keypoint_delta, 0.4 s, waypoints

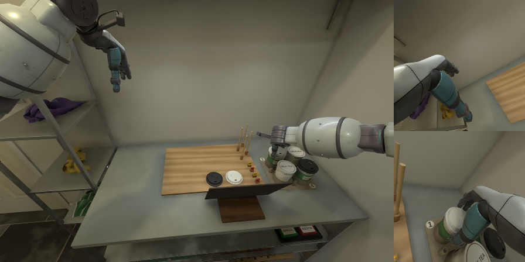R 468 620 668, 15 98 10, 67 -18 72, 87, tips 21 3 153, 34 111 155, 9 111 155. L -277 184 574, 0 100 0, 12 0 -99, 119, tips 22 14 152, 30 -130 154, 6 -130 154. Base. Camera 746, 0 58 81, 100 0 0

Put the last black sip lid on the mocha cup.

R500487500489503488511497512t500493500i500509500m500509500 L500500500 B500500500
